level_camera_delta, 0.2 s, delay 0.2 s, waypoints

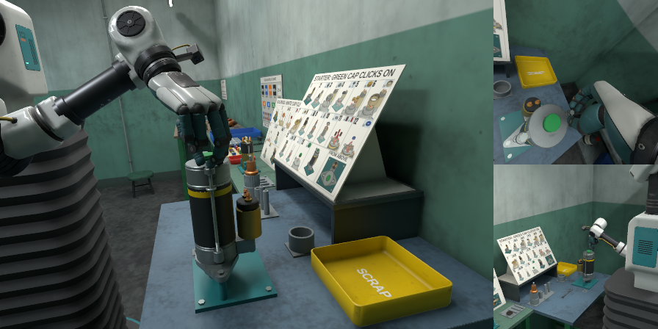R -70 107 465, 3 100 -1, 78 -3 -62, 16, tips 15 31 124, 24 62 125, 6 62 125, -10 40 66, -21 39 60. Base. Camera 361, -2 25 97, 100 7 0

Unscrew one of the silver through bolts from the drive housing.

R501501501502587500501t500500500i500501500m500500501r500500500l500500500 B500500500
